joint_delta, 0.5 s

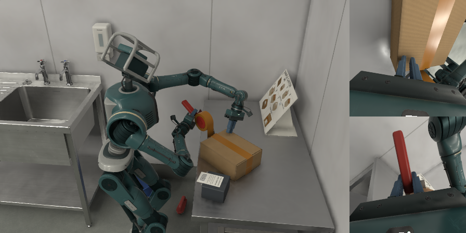R joints 54 4 -99 100 -60 -37 -138, 343 252 166, 40 90 18, 27 -30 92, 22. L joints 92 25 -103 58 -58 86 -22, 543 137 119, -27 -30 -91, -73 -56 40, 11. Torso joints 370. Base. Camera 373 -1465 1174, -7 85 -52, 100 7 -2

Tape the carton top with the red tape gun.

R466555602543448523686478 L483494493493493486494502 T499 B500500500
